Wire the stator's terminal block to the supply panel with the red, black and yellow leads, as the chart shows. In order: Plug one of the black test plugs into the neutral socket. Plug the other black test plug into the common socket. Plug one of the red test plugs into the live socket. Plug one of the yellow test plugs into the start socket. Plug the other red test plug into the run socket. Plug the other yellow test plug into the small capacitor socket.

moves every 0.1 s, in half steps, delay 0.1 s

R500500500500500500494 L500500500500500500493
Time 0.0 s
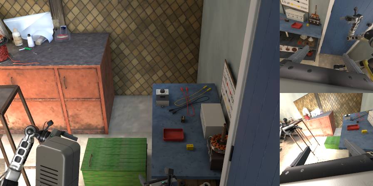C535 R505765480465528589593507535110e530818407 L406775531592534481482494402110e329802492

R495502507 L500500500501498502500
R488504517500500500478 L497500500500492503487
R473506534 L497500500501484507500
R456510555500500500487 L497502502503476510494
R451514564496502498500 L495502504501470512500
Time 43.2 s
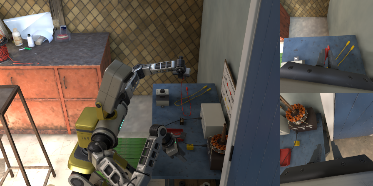C535 R544777511557582503505500400031e482773458 L564789707523580556593500463011e487769698

L505500397498532501500
L505504397498532501500
L504504398500530500500e515488490
L504504398500530500500e518484491
L504502395498532501500
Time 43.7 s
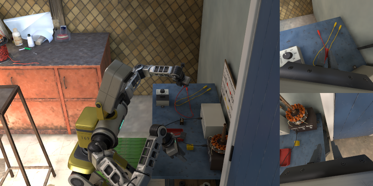C535 R544777511557582503505500400031e482773458 L565789679538580547578500437011e490766696

L504502395498532501500
L503502396498532501500
L504504398497530500500
L504504398500530500500
L503502396500532500500
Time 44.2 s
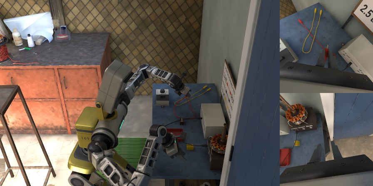C535 R544777511557582503505500400031e482773458 L566790651549580534556500417011e500763691

L503502394498532501500
L503502396500532500500e544478463
L503502396500532500500
L503502396499532498500
L503506396497532500500
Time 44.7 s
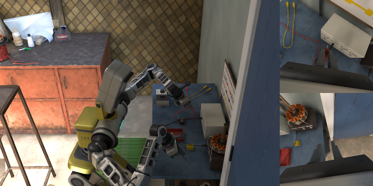C535 R544777511557582503505500400031e482773458 L566790622557580518529500404011e513758680

L504510398498530501500
L510528406500530500500
L518548420500530500500
L525566447500528500500e518524484
L526572472499522498500e506524498
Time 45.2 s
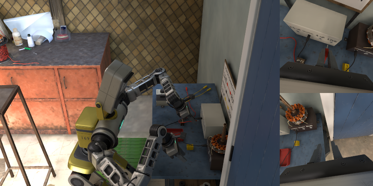C535 R544777511557582503505500400031e482773458 L570800600559581502502501400011e522760669

L523560490499512498500e502526503
L517542499e503522500
L511526501e501512502
L504514502
L501506502
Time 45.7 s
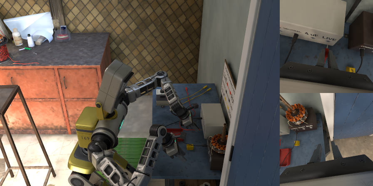C535 R544777511557582503505500400031e482773458 L574811598560580498497500400011e523765669

hold
hold
L500500500
hold
hold
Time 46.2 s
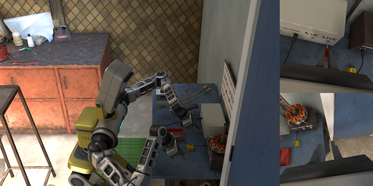C535 R544777511557582503505500400031e482773458 L574811598560580498497500400011e523765669

hold
L502500499
L507498499
L510498500
L510500500498500501500
L510500500
